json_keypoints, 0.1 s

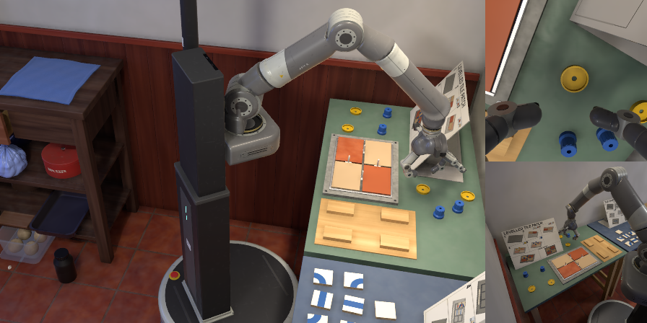R 602 -304 91, 7 -1 -100, 98 -21 7, 50, tips 0 -38 159, 30 124 158, 0 35 161, -30 125 157. Base. Camera -595 -1475 1390, 31 71 -63, 92 -40 1
{"arm": {"points": [594.3, -302.6, 210.4, 568.4, -297.1, 88.2, 636.6, -311.6, 93.1], "thumb": [0.0, -37.8, 159.2], "index": [30.3, 123.8, 157.8], "middle": [0.0, 35.4, 161.3], "ring": [-30.3, 124.9, 156.6]}, "base": [0.0, 0.0, 0.000]}

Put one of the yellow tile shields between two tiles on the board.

{"arm": {"points": [609.9, -298.5, 196.8, 585.4, -291.9, 74.3, 653.3, -309.5, 80.0], "thumb": [0.0, -37.9, 159.0], "index": [30.3, 125.3, 157.1], "middle": [0.0, 34.9, 161.2], "ring": [-30.3, 124.5, 157.2]}, "base": [0.2, 0.0, 0.000]}
